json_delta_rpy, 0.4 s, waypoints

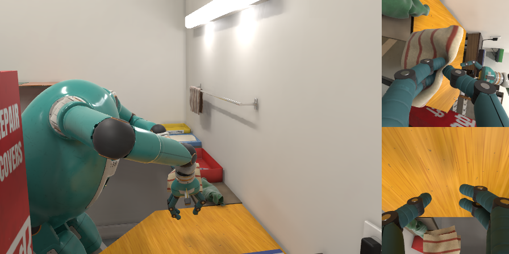R 408 -186 785, 2 39 -92, -99 -12 -8, 40, tips 0 -29 146, 12 28 147, -12 28 146. L 394 115 848, 47 -74 -47, 14 -47 87, 0, tips 0 4 145, 12 -8 148, -12 -17 145. Base. Camera 410 -1317 1276, 1 98 -18, 100 -1 0

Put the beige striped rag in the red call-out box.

{"right": {"thumb": {"thumb_x": 0.0, "thumb_y": -0.1, "thumb_z": 0.0}, "index": {"index_x": 0.0, "index_y": 0.1, "index_z": -0.1}, "middle": {"middle_x": 0.0, "middle_y": 0.1, "middle_z": -0.1}}, "left": {"position": {"x": 18.3, "y": 146.0, "z": 50.5}, "rotation": {"roll": 0.6, "pitch": 0.0, "yaw": 0.5}, "thumb": {"thumb_x": 0.0, "thumb_y": -7.5, "thumb_z": -3.4}, "index": {"index_x": 0.0, "index_y": 11.8, "index_z": -4.9}, "middle": {"middle_x": 0.0, "middle_y": 0.1, "middle_z": 0.0}}, "base": {"forward": 0.0, "left": -0.1, "turn_left": 0.0}}
